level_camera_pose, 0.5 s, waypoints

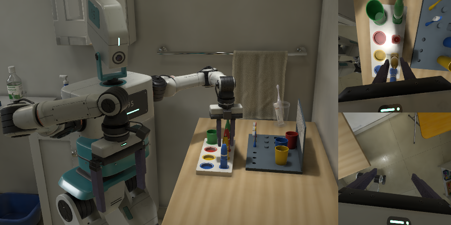R -143 566 915, 0 100 0, -67 0 -74, 128. L 211 723 1548, 0 100 0, 100 0 2, 40. Base. Camera 816, -1 35 94, 100 4 0
R464641479500600500433500426128 L553681637500600500600500502040 B500500500

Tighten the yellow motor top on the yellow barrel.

L553681637500600499600500502000
